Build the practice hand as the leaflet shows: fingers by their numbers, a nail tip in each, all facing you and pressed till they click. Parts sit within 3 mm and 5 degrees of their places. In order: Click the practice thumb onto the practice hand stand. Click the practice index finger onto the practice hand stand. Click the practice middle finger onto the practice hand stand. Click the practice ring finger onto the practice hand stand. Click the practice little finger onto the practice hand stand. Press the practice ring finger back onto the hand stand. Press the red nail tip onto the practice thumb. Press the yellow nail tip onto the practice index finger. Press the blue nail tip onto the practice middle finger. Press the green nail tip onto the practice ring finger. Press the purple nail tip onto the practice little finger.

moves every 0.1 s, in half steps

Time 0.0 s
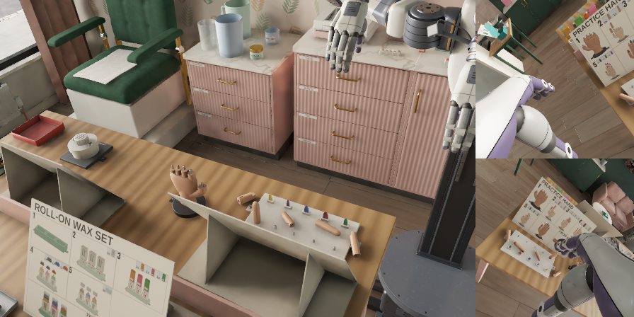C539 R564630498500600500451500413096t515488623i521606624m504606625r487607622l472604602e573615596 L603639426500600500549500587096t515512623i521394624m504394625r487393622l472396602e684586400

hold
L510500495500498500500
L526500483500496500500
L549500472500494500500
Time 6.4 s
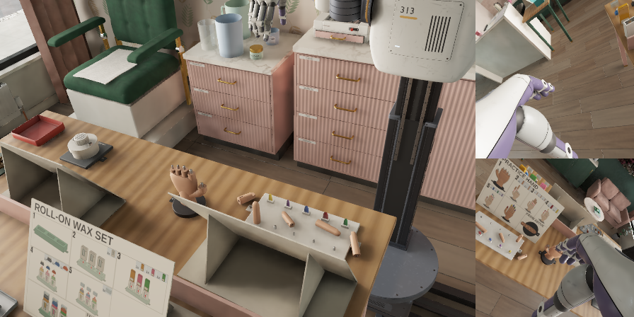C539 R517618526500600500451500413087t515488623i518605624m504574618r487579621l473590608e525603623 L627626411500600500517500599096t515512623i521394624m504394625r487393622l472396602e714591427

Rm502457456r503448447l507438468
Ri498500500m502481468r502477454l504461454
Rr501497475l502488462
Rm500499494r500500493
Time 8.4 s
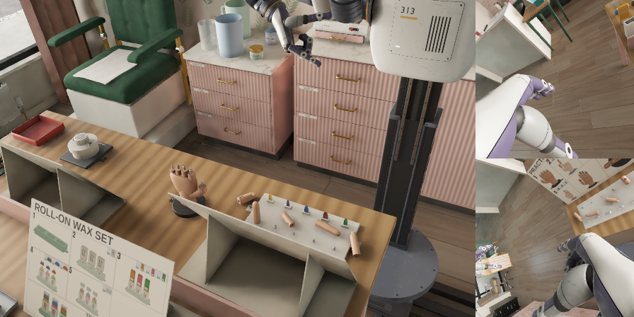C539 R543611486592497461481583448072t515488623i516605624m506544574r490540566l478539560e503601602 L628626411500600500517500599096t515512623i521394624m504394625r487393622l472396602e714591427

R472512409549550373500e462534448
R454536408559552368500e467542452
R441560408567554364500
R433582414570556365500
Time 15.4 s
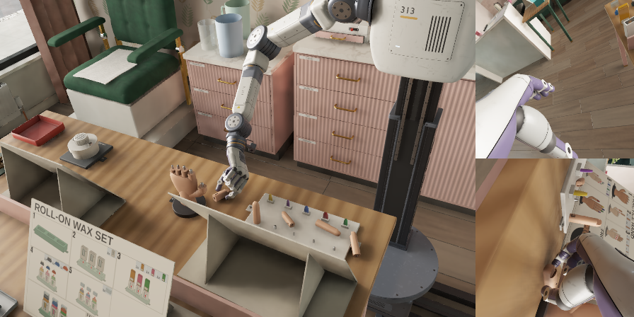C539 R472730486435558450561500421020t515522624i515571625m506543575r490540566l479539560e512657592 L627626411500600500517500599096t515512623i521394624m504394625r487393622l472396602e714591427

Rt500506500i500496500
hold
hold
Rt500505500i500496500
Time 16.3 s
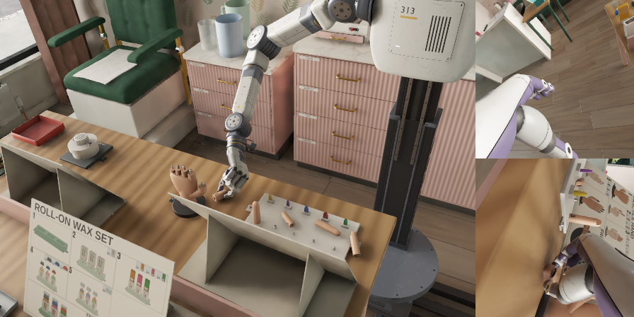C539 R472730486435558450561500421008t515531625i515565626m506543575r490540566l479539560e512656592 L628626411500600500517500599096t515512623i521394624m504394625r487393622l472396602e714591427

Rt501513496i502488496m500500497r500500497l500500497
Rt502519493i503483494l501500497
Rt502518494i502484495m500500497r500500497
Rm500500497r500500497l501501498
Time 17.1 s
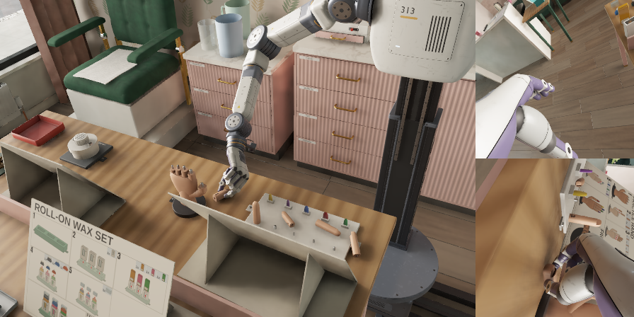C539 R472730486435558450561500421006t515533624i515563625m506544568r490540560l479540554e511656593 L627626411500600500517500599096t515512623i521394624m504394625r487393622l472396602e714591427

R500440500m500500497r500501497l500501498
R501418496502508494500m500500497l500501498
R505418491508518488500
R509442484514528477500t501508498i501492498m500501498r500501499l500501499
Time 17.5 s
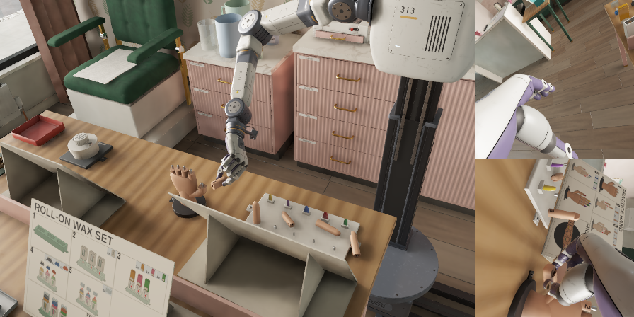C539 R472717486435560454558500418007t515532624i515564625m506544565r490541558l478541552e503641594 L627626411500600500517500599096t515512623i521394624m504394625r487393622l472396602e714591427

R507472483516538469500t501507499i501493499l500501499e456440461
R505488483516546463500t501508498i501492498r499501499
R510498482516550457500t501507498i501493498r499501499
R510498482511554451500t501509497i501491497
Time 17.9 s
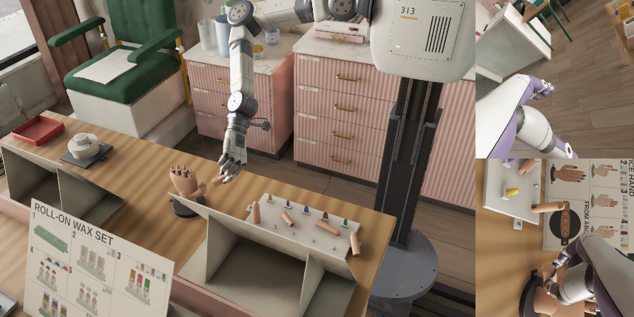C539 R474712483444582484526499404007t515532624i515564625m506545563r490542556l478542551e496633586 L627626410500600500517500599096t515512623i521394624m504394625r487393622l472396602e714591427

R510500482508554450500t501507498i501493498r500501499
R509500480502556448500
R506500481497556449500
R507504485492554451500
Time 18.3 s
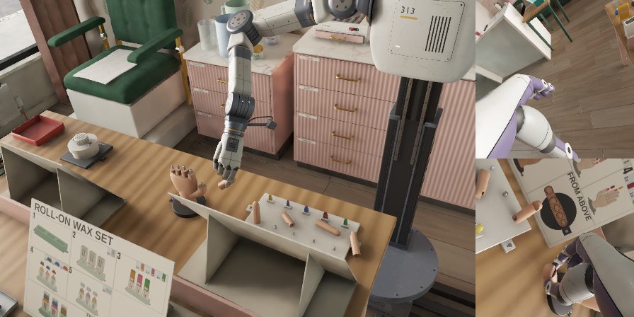C539 R477713480477597503485500401007t515532624i515564625m506545563r490543556l478542551e496639580 L627626411500600500517500599096t515512623i521394624m504394625r487393622l472396602e714591427

R507504485486554453500
R506506487481556454500
R507506490476556457500
R507510492472556457500
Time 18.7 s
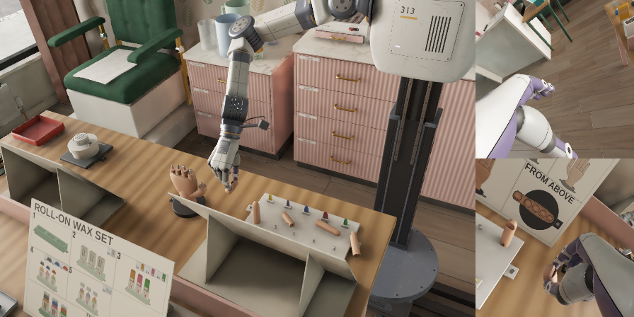C539 R480714476511599492446500416007t515532624i515564625m506545563r490543556l478542551e497643580 L627626411500600500517500599096t515512623i521394624m504394625r487393622l472396602e714591427

R509510490468556462500
R511512491465556466500
R513512492463552471500
R510522495467542477500t501508498
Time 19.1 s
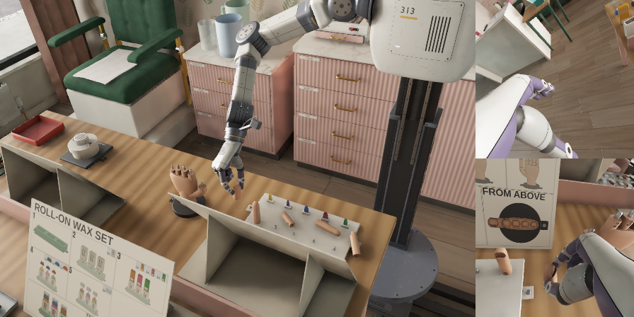C539 R483716473527588460417500444007t515532624i515564625m506545563r490543556l478542551e504652585 L627626411500600500517500599096t515512623i521394624m504394625r487393622l472396602e714591427

R506536500481526488500i501492498
R502538501491512495500t501507498i501493498
R501522498
hold
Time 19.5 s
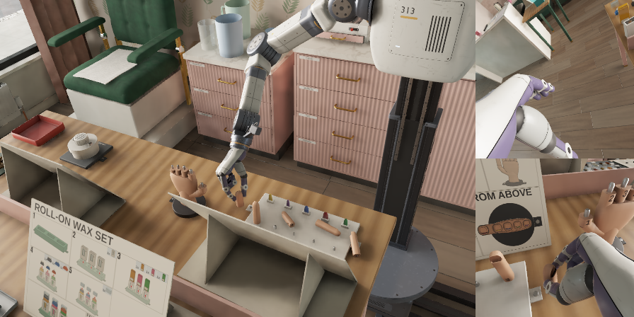C539 R484722473526582449411500454007t515532624i515564625m506545563r490543556l478542551e511661587 L627626411500600500517500599096t515512623i521394624m504394625r487393622l472396602e714591427

hold
hold
R501498503496500501500
R501500504491500501500
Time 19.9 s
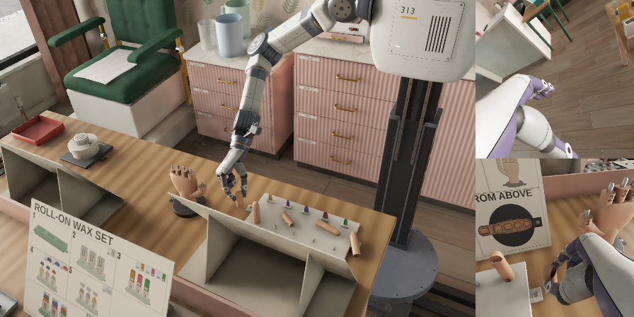C539 R484722473526581447411499454007t515532624i515564625m506545563r490543556l478542551e512661587 L627626411500600500517500599096t515512623i521394624m504394625r487393622l472396602e714591427

R501506504493500502500
R499510502t501505499i501495499
R500508500t500502500i500498500
Rt500499500i500501500
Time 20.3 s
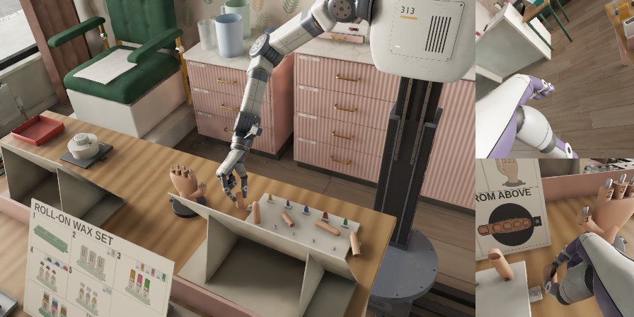C539 R484723473525580445411497454008t515532624i515564625m506545563r490543556l478542551e513663588 L627626411500600500517500599096t515512623i521394624m504394625r487393622l472396602e714591427

Rt500497500i500503500
Rt500495500i500505500
Rt500491500i500508500m500500502r500500503l500498504
Ri499505500m500498507r500499504l500499503
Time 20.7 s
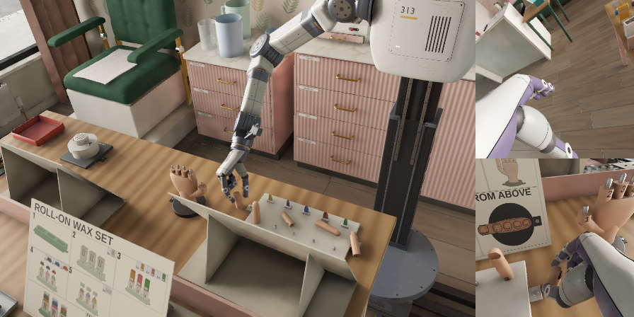C539 R484723473525580445411497454018t515525624i515571625m506545564r490542557l478541553e514663588 L628626411500600500517500599096t515512623i521394624m504394625r487393622l472396602e714591427

Ri500502500m500499509r500498507l501498506
Rm500499507r500499504l501500503
Rm500501505r500501504l500500503
Rm500500502r500500502l500500502
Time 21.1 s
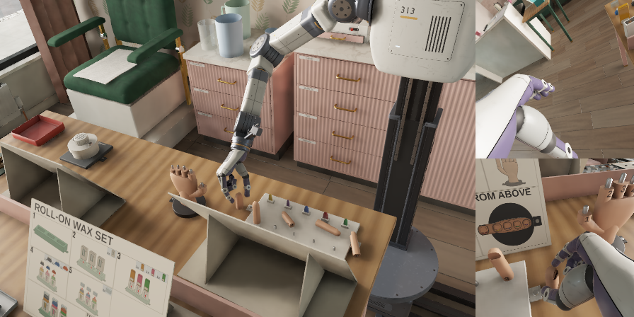C539 R484723473525580446411497454021t514522624i515572625m506543573r490542563l478540557e514663588 L627626411500600500517500599096t515512623i521394624m504394625r487393622l472396602e714591427

Rm500500502r500500502
hold
R500496500r500499501l501500501
R498474499502492501500r500499501
R499456497506482502500
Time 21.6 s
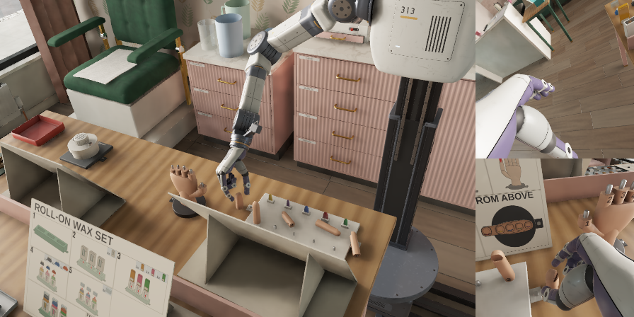C539 R484720473527581447413497451021t514522624i515572625m506543574r490540565l479540559e512660588 L628626411500600500517500599096t515512623i521394624m504394625r487393622l472396602e714591427

R500464494513466506500r500500501
R500488494517450512500r500500501l500499501e431414465
R493496496517446514500e444428459
R495500496516448516500
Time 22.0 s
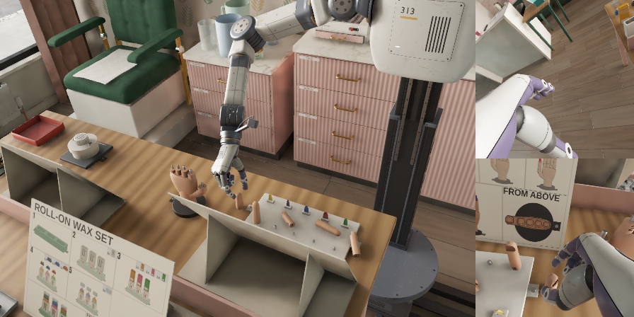C539 R484717473535588468435498424021t515522624i515572625m506543574r490540566l479539560e498644582 L627626411500600500517500599096t515512623i521394624m504394625r487393622l472396602e714591427

R497500495513448517500
R502500494513440519500
R504502493512434523500
R504502493509430526500
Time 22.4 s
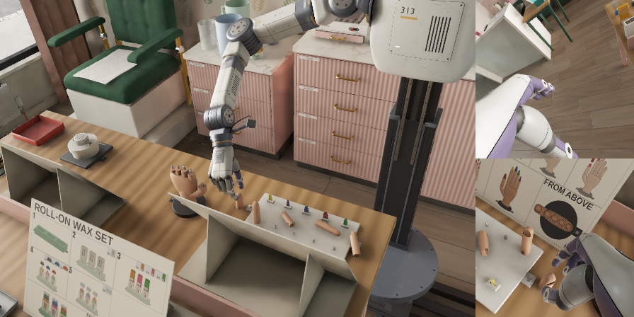C539 R484718472529595491475499403021t515522624i515572625m506543574r490540566l479539560e495643575 L628626411500600500517500599096t515512623i521394624m504394625r487393622l472396602e714591427

R504504493506430527500
R504506495501428530500
R505506497497430528500
R504508499495434528500
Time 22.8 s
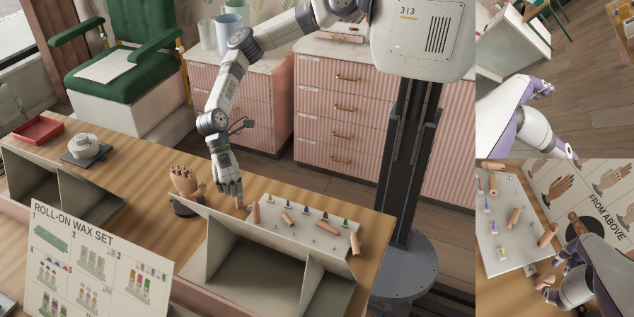C539 R484719472510599502526499403021t515522624i515572625m506543574r490540566l479539560e496647568 L627626411500600500517500599096t515512623i521394624m504394625r487393622l472396602e714591427

R504510499494440525500
R503522499495458515500
R500532500498480508500
R500526500
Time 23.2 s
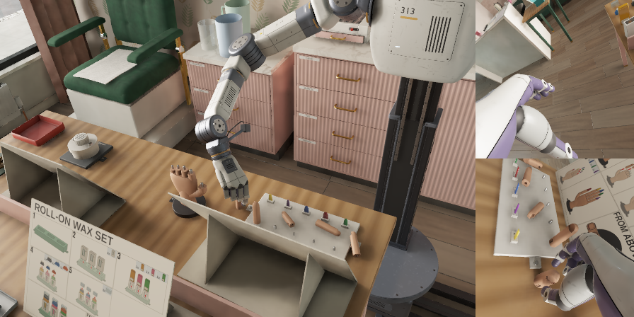C539 R484724472500600500550500413021t515522624i515572625m506543574r490540566l479539560e497651563 L627626411500600500517500599096t515512623i521394624m504394625r487393622l472396602e714591427

hold
hold
hold
R499500502501494498500
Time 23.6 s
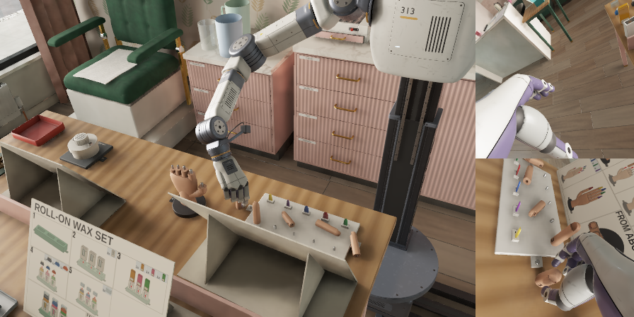C539 R484724472500600500550500413021t515522624i515572625m506543574r490540566l479539560e497651563 L628626411500600500517500599096t515512623i521394624m504394625r487393622l472396602e714591427

R499500504501488498500t501505500i500496500
R499500504
R501500503500496500500i499496500
Rt500504500i500496500
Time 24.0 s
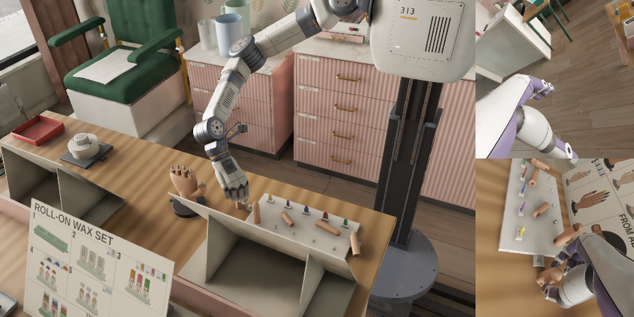C539 R484724472500600500555500416015t515526624i515568625m506543574r490540566l479539560e497652562 L627626411500600500517500599096t515512623i521394624m504394625r487393622l472396602e714591427

Ri500496500
Rt499503500i500495500
Rt500503500i500495500
Rt500504500i500495500
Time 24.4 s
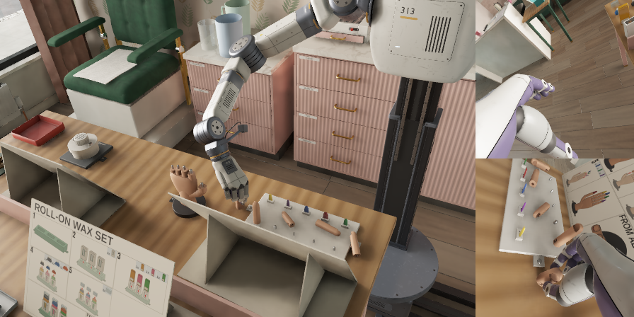C539 R484724472500600500555500416009t515529624i515564626m506543574r490540566l479539560e497652562 L628626411500600500517500599096t515512623i521394624m504394625r487393622l472396602e714591427

Rt500499500i500499500
Rt500506499i501493498m500500499r500500499l500501499
Rt501513496i502486495m500500497r500500497l501500497
Rt502519494i503482493
Rm500500497r500500497l501500497
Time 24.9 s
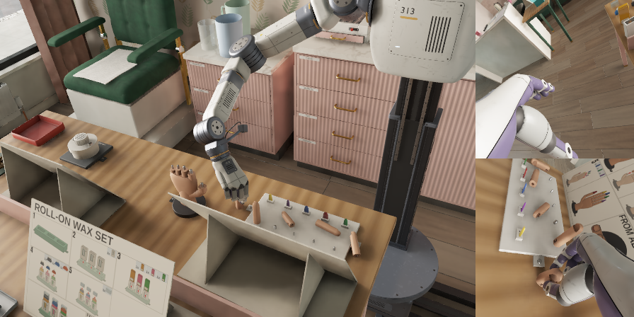C539 R484724472500600500555500416007t515530624i515561625m507543572r490540564l479539558e497652562 L627626411500600500517500599096t515512623i521394624m504394625r487393622l472396602e714591427

Rt502519494i503483494m500500497r500500497l501500497
R500496500m500500497
R500472500m500500497r500500497l500500498
R496444501500504500500t502518494m500500497r500500497l500500498
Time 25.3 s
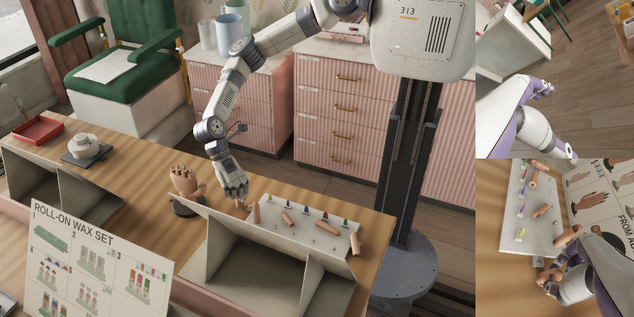C539 R484722472500600500555500416007t515531624i516561625m507543569r490540561l479539555e497651563 L627626411500600500517500599096t515512623i521394624m504394625r487393622l472396602e714591427

R480422504500524500500e482450530
R463416509500546500500m500500497r500501497l500501498
R450418511500560500500
R444424511500568500500i503482494m500500497
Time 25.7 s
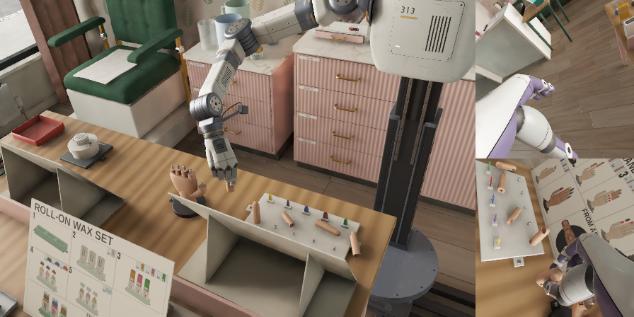C539 R477705474500600501529500404007t515531624i516561625m507544565r490541557l479540552e493639571 L628626411500600500517500599096t515512623i521394624m504394625r487393622l472396602e714591427

R443428509501570498500
R443432507501568498500m500501498r499501499l500501499
R444442499500562500500
R445454487500554500500
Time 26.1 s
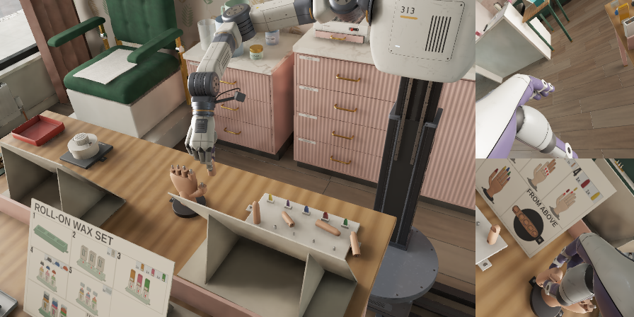C539 R465691475501600500480501402007t515531624i516561626m507544563r490541556l478541551e492631576 L628626411500600500517500599096t515512623i521394624m504394625r487393622l472396602e714591427

R456480473503532499500m500501500r500502499l500501499
R470502463
R486508472500502500500
hold
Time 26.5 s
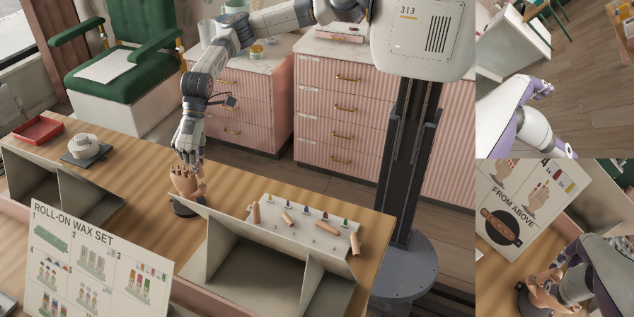C539 R458689469502600501466502406007t515531624i516561626m507545563r490543556l478542550e491635569 L627626410500600500517500599096t515512623i521394624m504394625r487393622l472396602e714591427

hold
hold
hold
R500502500
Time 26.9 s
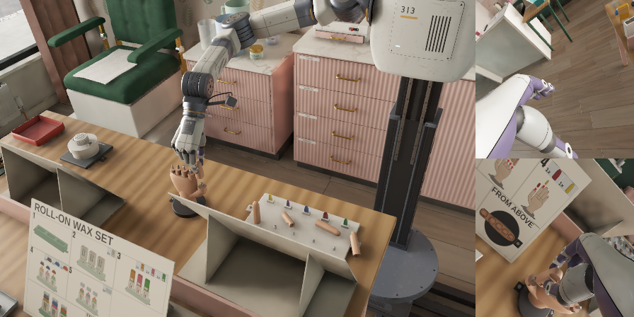C539 R458689469501600501466501406007t515531624i516561626m507545563r490543556l478542550e491635569 L628626411500600500517500599096t515512623i521394624m504394625r487393622l472396602e714591427

R499506497499500502500
R501510496499502502500
R503510497497504501500
R503510497497504503500
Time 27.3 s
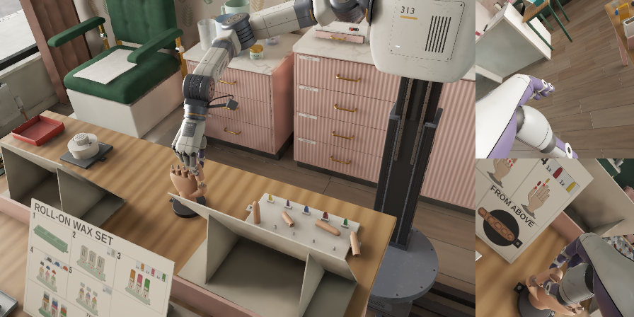C539 R458691469500600500464500407007t515531624i516561626m507545563r490543556l478542550e492635569 L627626411500600500517500599096t515512623i521394624m504394625r487393622l472396602e714591427

R503510497
R503510497
R501512498t503518494
R500512500
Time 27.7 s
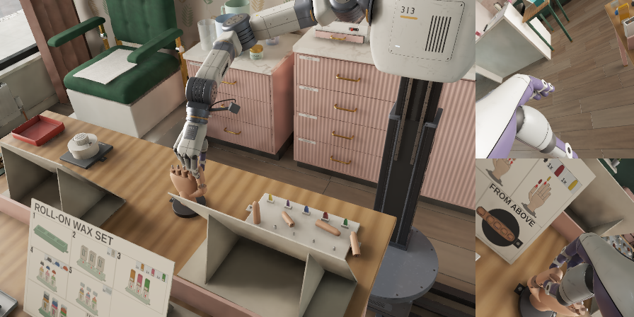C539 R459693468499600499463499407007t515531624i516561626m507545563r490543556l478542550e492636569 L627626411500600500517500599096t515512623i521394624m504394625r487393622l472396602e714591427

R499510502
R499510502
R500512500
R500512500
